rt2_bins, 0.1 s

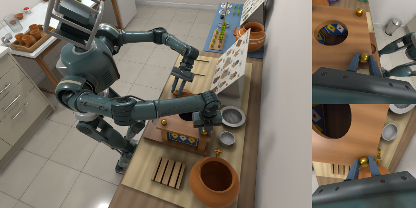R 609 -258 194, 1 0 -100, 98 19 1, 27. L 465 -30 193, -32 -64 -70, -89 45 0, 27. Base. Camera 532 -719 955, -16 61 -78, 99 14 -9

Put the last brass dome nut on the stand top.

0 128 128 128 128 128 84 254 128 128 128 128 128 128 255 128 128 128
